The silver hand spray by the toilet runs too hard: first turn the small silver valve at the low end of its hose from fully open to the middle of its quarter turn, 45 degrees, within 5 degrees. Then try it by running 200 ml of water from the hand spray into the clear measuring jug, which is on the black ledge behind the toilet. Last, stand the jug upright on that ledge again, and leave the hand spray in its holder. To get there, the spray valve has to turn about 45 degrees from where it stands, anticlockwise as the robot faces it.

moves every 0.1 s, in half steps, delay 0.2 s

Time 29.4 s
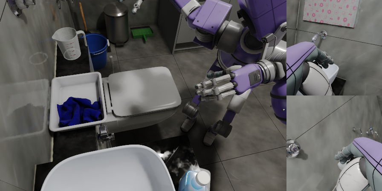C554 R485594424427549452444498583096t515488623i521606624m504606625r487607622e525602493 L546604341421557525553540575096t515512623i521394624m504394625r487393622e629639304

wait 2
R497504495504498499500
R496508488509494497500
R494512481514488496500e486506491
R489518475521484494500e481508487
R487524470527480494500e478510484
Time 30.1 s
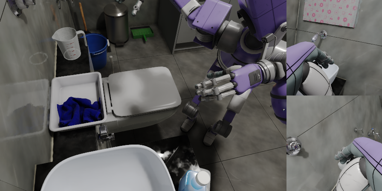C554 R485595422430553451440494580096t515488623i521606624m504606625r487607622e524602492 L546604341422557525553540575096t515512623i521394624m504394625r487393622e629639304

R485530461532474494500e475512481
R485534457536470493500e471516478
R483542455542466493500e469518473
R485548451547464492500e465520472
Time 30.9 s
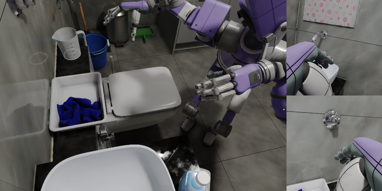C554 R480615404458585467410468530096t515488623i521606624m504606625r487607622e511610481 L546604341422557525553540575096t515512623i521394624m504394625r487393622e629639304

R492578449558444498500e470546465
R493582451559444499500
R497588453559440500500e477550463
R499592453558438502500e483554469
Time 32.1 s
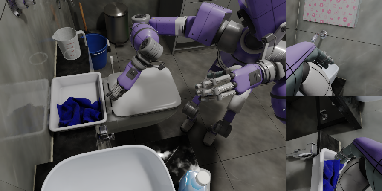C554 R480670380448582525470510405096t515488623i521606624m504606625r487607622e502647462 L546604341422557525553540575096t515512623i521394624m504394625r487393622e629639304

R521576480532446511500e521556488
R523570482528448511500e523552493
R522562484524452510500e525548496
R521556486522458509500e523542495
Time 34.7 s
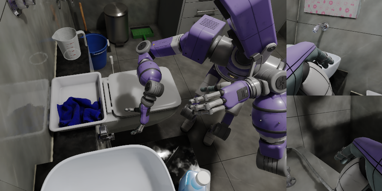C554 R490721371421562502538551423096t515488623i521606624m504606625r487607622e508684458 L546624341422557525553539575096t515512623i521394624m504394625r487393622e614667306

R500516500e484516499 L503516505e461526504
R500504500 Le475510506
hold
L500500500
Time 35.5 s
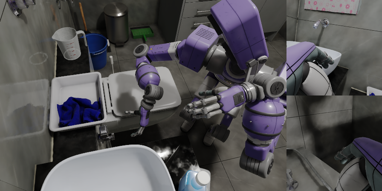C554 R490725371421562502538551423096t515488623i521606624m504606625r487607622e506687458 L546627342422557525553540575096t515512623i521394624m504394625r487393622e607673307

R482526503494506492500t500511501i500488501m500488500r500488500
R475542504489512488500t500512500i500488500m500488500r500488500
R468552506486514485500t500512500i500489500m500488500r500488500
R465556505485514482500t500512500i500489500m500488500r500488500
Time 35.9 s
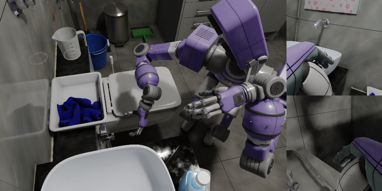C554 R487730371425566503537546419077t515500624i521592626m504593625r488593622e507687461 L546627341422557525553540575096t515512623i521394624m504394625r487393622e607673307

R462556506485514482500t500513500i500489500m500488500r500488500
R462558506485516482500t500511500i500488500m500488500r500488500
R462558506485516482500t500510500i500488500m500488500r500488500
R464560507485516482500t500509500i500492500m500489500r500490500
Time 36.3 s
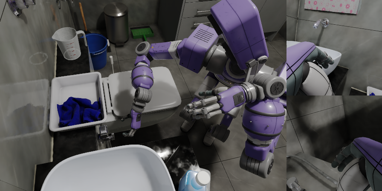C554 R481741372433574503533534412051t515514624i521580626m504580625r488580622e509688464 L546627341422557525553540575096t515512623i521394624m504394625r487393622e607673307

R464556507484514484500t500508500i500494500m500495500r500495500
R464558507484514484500t500503500m500497500r500497500
R466552506488514485500t500503500
R469548505489512488500t501507498i500494499m500496499
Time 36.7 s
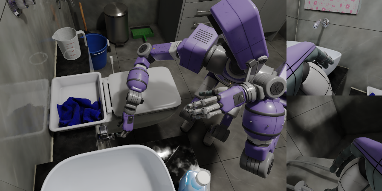C554 R473753374443582501526519405029t515524624i521569626m504569625r488569622e512692464 L546627341422557525553540575096t515512623i521394624m504394625r487393622e607673307

R473542504490508491500t500502500i500499500m500499500
R476538503492506491500
R480530502496504494500
R485526501
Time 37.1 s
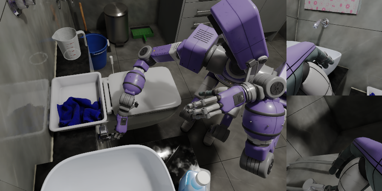C554 R467764375451587499520510403022t515528624i521565625m504566625r488568622e512695461 L546627341422557525553540575096t515512623i521394624m504394625r487393622e607673307

R489522501498502499500
R490520499
R492516499
R496510501
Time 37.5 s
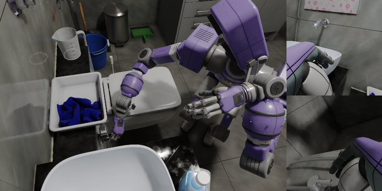C554 R464769375453588498518508402025t515527624i521567626m504567625r488568622e512697459 L546627341422557525553540575096t515512623i521394624m504394625r487393622e607673307

hold
R500502500
Ri500499500m500499500r500499500
Rt500505500i500494500m500495500r500495500
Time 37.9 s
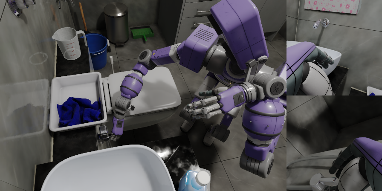C554 R463771375453588498518508402025t515527624i521567626m504567625r488568622e513697458 L546627341422557525553540575096t515512623i521394624m504394625r487393622e607673307

Rr500495500
Rt500505500i500494500m500495500r500495500
Rt500505500i500494500m500495500r500495500
Rt500504500i500494500m500495500r500495500
Rt500505500i500494500m500495500r500495500
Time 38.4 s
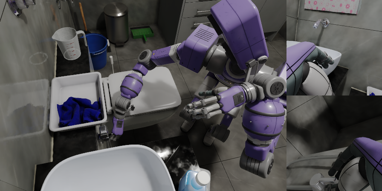C554 R463771375453588498518508402014t515532624i521560626m504562625r488562622e513697458 L546627341422557525553540575096t515512623i521394624m504394625r487393622e607673307

Rt499500500i500493500m500495500r500495500
Ri500499500m500495500r500495500
Ri500499499m500494500r500494500
Rt501512496i499490496m500498498r500492500
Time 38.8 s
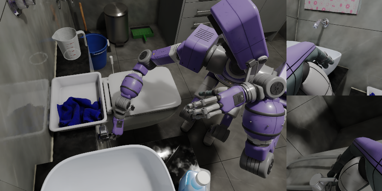C554 R463771375453588498518508402008t515533625i521556627m504556626r488556622e513697458 L546627341422557525553540575096t515512623i521394624m504394625r487393622e607673307

Rt503528489i499483493m500494496
Rt505540480i498476488m501491494
Rt505541478i497475487m501490494
hold
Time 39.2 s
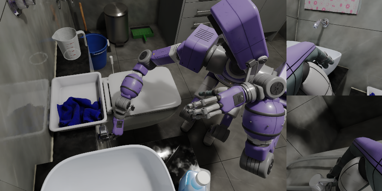C554 R463771374453588498518507402004t515534624i522553626m504554625r487548622e512697458 L546627341422557525553540575096t515512623i521394624m504394625r487393622e607673307

Rt505539479i497473486
Rt505538480
hold
R501500496508500503500
R503502491518500504500
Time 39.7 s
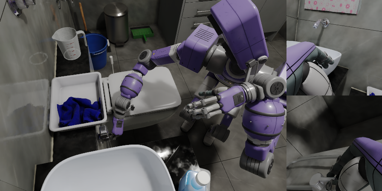C554 R463771375453588498518507402003t515536624i521555627m504554625r488547622e512697458 L546627341422557525553540575096t515512623i521394624m504394625r487393622e607673307

R504502487525500506500
R503502484527500507500
R504504482527500507500
R507504479525500506500t504541478m500494497
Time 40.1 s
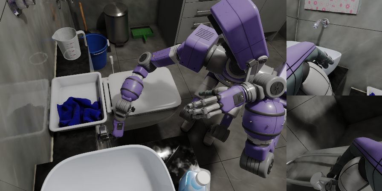C554 R463771374449585512517524404004t516534625i521554626m504552624r488547622e512700453 L546627342422557525553540575096t515512623i521394624m504394625r487393622e607673307

R505504478528500505500
R504506480528500505500
R504506480527498507500
R506508481527498507500
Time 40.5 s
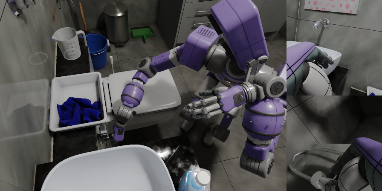C554 R464772372446578530516545412003t516534625i521553626m504551624r488547622e511703444 L547627342422557525553540575096t515512623i521394624m504394625r487393622e607673307

R506508481527500507500
R504510480527500507500
R504510480527500507500
R506510483527498507500
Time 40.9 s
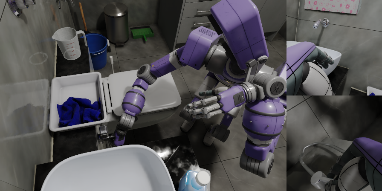C554 R464773370442570543514560421003t516534625i521553626m504551624r488547622e512705433 L547627342422557525553540575096t515512623i521394624m504394625r487393622e607673307

R506512483525498506500
R506512483526500504500
R505512485528500505500
R505514485527498507500t503541478i498475487m501495498
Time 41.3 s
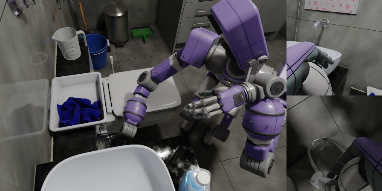C554 R464774368440558555511574434003t516534625i521553626m504552624r488547622e513706422 L547627342422557525553540575096t515512623i521394624m504394625r487393622e607673307

R504512487522498505500
hold
hold
R500500500500500500500
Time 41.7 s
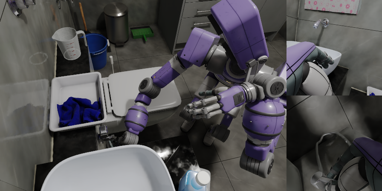C554 R465775367438547563508583445004t516534625i521553626m504552624r488547622e515706413 L547627342422557525553540575096t515512623i521394624m504394625r487393622e607673307

hold
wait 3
R500500500500500500500
hold
hold
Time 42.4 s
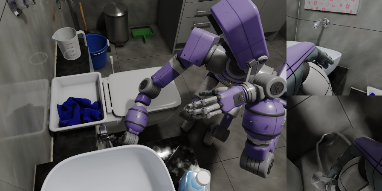C554 R465775367438547563508583445004t516535625i521554626m504552625r488547622e514706413 L547627341422557525553540575096t515512623i521394624m504394625r487393622e607673307

hold
Rt500528488i499482492m500496498
Rt500507498i500496498m500499499
Rt500499500i499500500m500501500r500501500
Rt499499500i496501500m500502501r500502500
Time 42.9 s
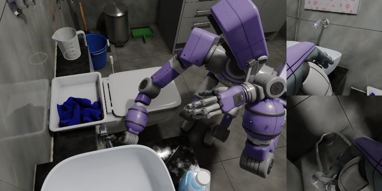C554 R464775367438548562508583444004t518534625i526555626m504552624r488547622e514706413 L546627341422557525553540575096t515512623i521394624m504394625r487393622e607673307

Rt499499500i499502500m500503501r500503500
Rt499499500i499502500m500503500r500503500
Rt499495499i499509499m500507499r500508500
Rt499490499i499514499m500512500r500520501
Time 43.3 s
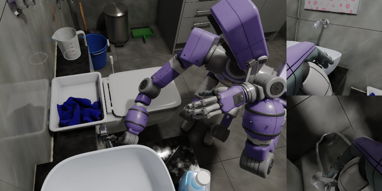C554 R465775367438548563508583445010t516531625i522557627m504555625r488550622e514706413 L546627341422557525553540575096t515512623i521394624m504394625r487393622e607673307

Rm500513501r500517500
Rt500495500i500507500m500509501r500510499
Rr500505499
Rt500501500
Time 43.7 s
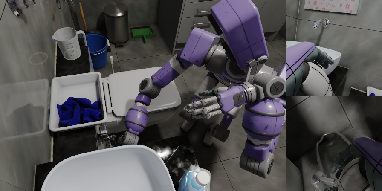C554 R465775367438547563508583445032t515523624i521570626m504568626r488568622e514706413 L546627341422557525553540575096t515512623i521394624m504394625r487393622e607673307

R501500498t500499500i500502500m500503500r500505500
R507498492t500496500i500505500m500506500r500506500
R514496484
R520488477
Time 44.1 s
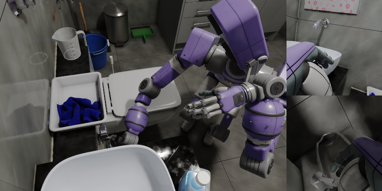C554 R466774366438548563508583445038t515521624i521574626m504573626r487574621e515707413 L546627341422557525553540575096t515512623i521394624m504394625r487393622e607673307

R522480478498500499500
R524474485490500499500
R520470496482500498500
R516468508473502498500
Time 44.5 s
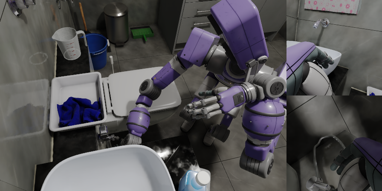C554 R470771362438550561509581443041t515519624i521575626m504575626r487576621e515707413 L546627341422557525553540575096t515512623i521394624m504394625r487393622e607673307

R512466515468504496500
R511464518466504495500
R510464520466504495500
R510464520466504495500
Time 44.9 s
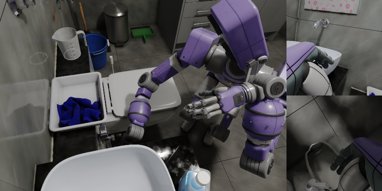C554 R473764364441564549510566426041t515519624i521575626m504575626r487576621e513707428 L546627341422557525553540575096t515512623i521394624m504394625r487393622e607673307

R510464520466504495500
R510464520464502494500
R510466520466502495500
R508468520468504496500
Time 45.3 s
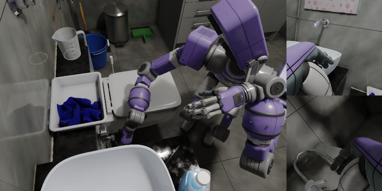C554 R476757368444577532510545411041t515519624i521575626m504575626r487576621e512703445 L546627341422557525553540575096t515512623i521394624m504394625r487393622e607673307

R510472516472504497500
R507480511478502497500
R504488506488500498500
hold
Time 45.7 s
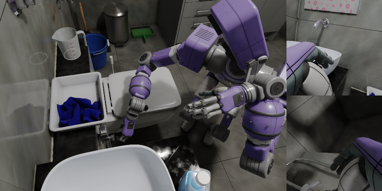C554 R478751370447583516509525403041t515519624i521575626m504575626r487576621e513698458 L546627342422557525553540575096t515512623i521394624m504394625r487393622e607673307

hold
R500500500500500500500
hold
R501498504498500499500
R500490513494502500500
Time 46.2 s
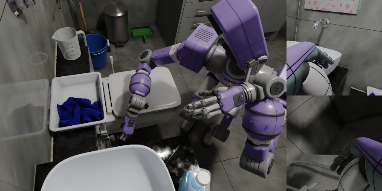C554 R478750371447584514509522403041t515519624i521575626m504575626r487576621e513698459 L546627341422557525553540575096t515512623i521394624m504394625r487393622e607673307

R500474525490506499500
R502454539484512499500
R505436548478516497500
R505426554476518496500
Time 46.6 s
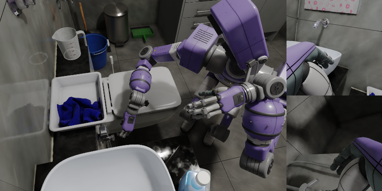C554 R478743377449585509503513401041t515519624i521575626m504575626r487576621e514692466 L546627341422557525553540575096t515512623i521394624m504394625r487393622e607673307

R506422557475518494500e547466575
R508420558473520493500e570490569
R508418559473520493500
R503420556473520491500
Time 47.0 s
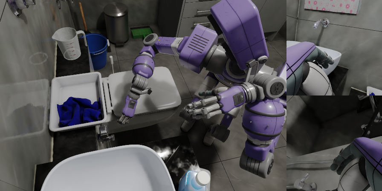C554 R480728387453588500492495400041t515519624i521575626m504575626r487576621e523685482 L546627341422557525553540575096t515512623i521394624m504394625r487393622e607673307

R495422553474522489500
R486422550475524487500
R480424548477524488500
R478424547479524487500
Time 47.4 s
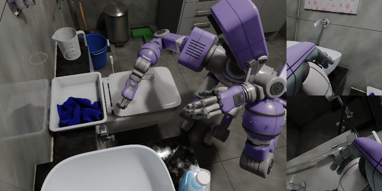C554 R479711398459590489476477406041t515519624i521575626m504575626r487576621e537685491 L546627342422557525553540575096t515512623i521394624m504394625r487393622e607673307

R477424549479526487500
R479426552482528485500
R480426554485530487500
R484434554487532487500
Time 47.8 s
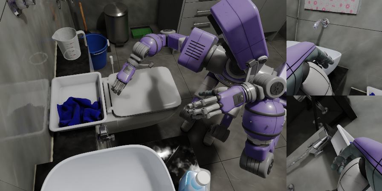C554 R475695408465592482456467417041t515519624i521575626m504575626r487576621e542685493 L546627341422557525553540575096t515512623i521394624m504394625r487393622e607673307

R486438554489534488500
R484442556491536489500
R477450551495536490500
R465456549498536493500
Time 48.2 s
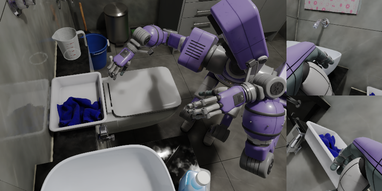C554 R472681419469593482434465433041t515519624i521575626m504575626r487576621e543684494 L546627341422557525553540575096t515512623i521394624m504394625r487393622e607673307

R454462550500538494500
R441468550502538494500
R432472547503538497500
R425474547504538499500
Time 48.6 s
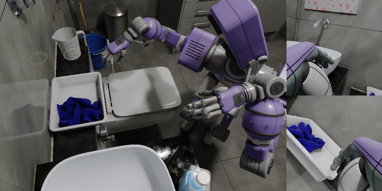C554 R463673430470595489417469454041t515519624i521575626m504575626r487576621e536679493 L546627341422557525553540575096t515512623i521394624m504394625r487393622e607673307

R423476548504538499500
R419478549504538501500
R416478550503540503500
R415480552503538503500
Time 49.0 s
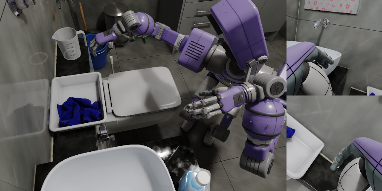C554 R447668441470595500407471478041t515519624i521575626m504575626r487576621e527672491 L546627341422557525553540575096t515512623i521394624m504394625r487393622e607673307

R417480555503536503500
R415478560501536504500
R419476562497534503500
R424476563493530502500
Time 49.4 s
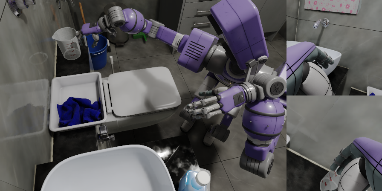C554 R429663453470595508405469504041t515519624i521575626m504575626r487576621e518665486 L546627341422557525553540575096t515512623i521394624m504394625r487393622e607673307

R436478559491524503500e473472480
R453484546492516504500e483476488
R472490529497510503500
R485496512
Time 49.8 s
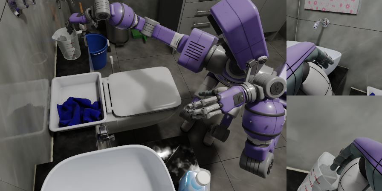C554 R415658465471595507407470523041t515519624i521575626m504575626r487576621e511659482 L546627341422557525553540575096t515512623i521394624m504394625r487393622e607673307

hold
R500500500
hold
R500502500
R498506499
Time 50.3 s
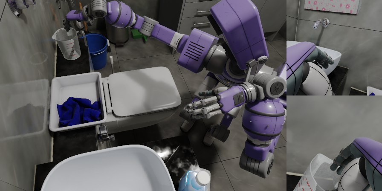C554 R414658467470595508408469525041t515519624i521575626m504575626r487576621e511658481 L546627341422557525553540575096t515512623i521394624m504394625r487393622e607673307

R498514499
R499526502
R499534502
R497540501
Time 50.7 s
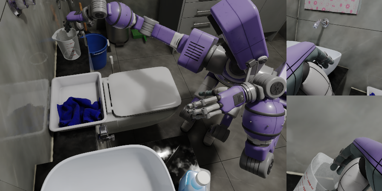C554 R413661467470595508408469525041t515519624i521575626m504575626r487576621e512659482 L546627341422557525553540575096t515512623i521394624m504394625r487393622e607673307

R498540499
R497538501
R497534501
R498526499
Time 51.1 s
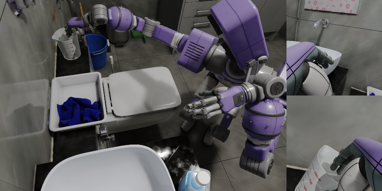C554 R413669467470595508408469525041t515519624i521575626m504575626r487576621e514662484 L546627341422557525553540575096t515512623i521394624m504394625r487393622e607673307

R500516500
hold
hold
Rt500502500i500497500m500498500r500499500
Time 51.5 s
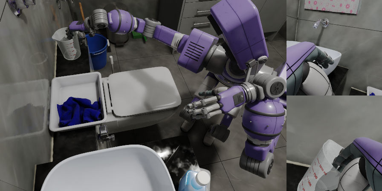C554 R413673467470595508408469525041t515519624i521575626m504575626r487576621e515663484 L546627341422557525553540575096t515512623i521394624m504394625r487393622e607673307

Rt500505500i500493500m500495500r500495500
Rt500505500m500495500
Rt500504500i500493500m500495500r500495500
Rt500504500i500493500m500495500r500495500
Ri500493500m500495500r500495500
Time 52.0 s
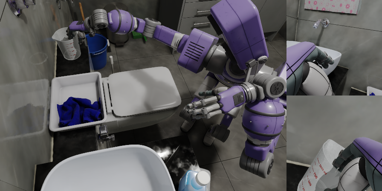C554 R413673467470595508408469525031t515524624i521568626m504570626r487571621e515663484 L546627341422557525553540575096t515512623i521394624m504394625r487393622e607673307

Rt500504500i500493500m500494500r500495500
Rt500504500i500493500m500494500r500495500
Rt499504500i500493499m500494500r500495500
Rt499504500i500493499m500494500r500495500
